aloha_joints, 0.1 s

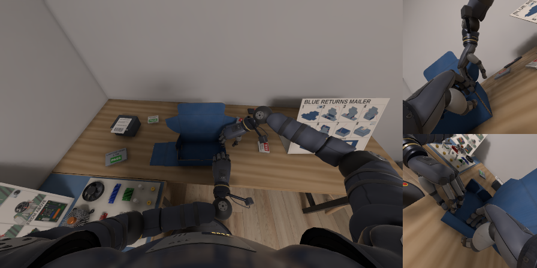R joints 53 45 -67 91 95 -62 -58, 497 -144 92, 1 1 -100, -2 100 1, 35, tips 15 22 125, 21 72 125, 4 72 125, -13 73 122, -27 74 109. L joints 14 4 -81 92 -72 -75 89, 421 -112 76, 76 -8 -64, -64 7 -77, 19, tips 15 -30 125, 21 -64 125, 4 -64 125, -13 -64 122, -27 -67 110. Torso joints 760. Base. Head -1 52. Camera 124 0 664, 61 -1 -79, -1 -100 0
[0.248, 0.077, -1.417, 1.610, -1.257, -1.308, 1.556, 0.20, 0.015, -0.030, 0.125, 0.021, -0.064, 0.125, 0.004, -0.064, 0.125, -0.013, -0.064, 0.122, -0.027, -0.067, 0.110, 0.925, 0.781, -1.176, 1.593, 1.663, -1.087, -1.010, 0.36, 0.015, 0.022, 0.125, 0.021, 0.072, 0.125, 0.004, 0.072, 0.125, -0.013, 0.073, 0.122, -0.027, 0.074, 0.109, 0.760, 0.000, 0.000, 0.000, -0.010, 0.911]

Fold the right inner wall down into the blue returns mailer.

[0.248, 0.076, -1.415, 1.618, -1.253, -1.309, 1.544, 0.18, 0.015, -0.030, 0.125, 0.021, -0.062, 0.124, 0.004, -0.064, 0.125, -0.013, -0.065, 0.122, -0.027, -0.067, 0.110, 0.930, 0.777, -1.184, 1.590, 1.651, -1.095, -0.996, 0.27, 0.015, 0.027, 0.125, 0.021, 0.067, 0.125, 0.004, 0.067, 0.125, -0.013, 0.068, 0.122, -0.027, 0.069, 0.109, 0.760, 0.000, 0.000, 0.000, -0.009, 0.911]
